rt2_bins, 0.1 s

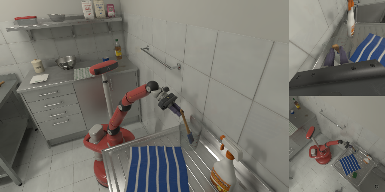R 687 -157 1089, 85 -30 -43, -34 -94 0, 17. Camera 822 -875 1641, -37 77 -52, 91 41 -5

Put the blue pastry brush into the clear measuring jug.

0 128 128 124 129 130 128 255
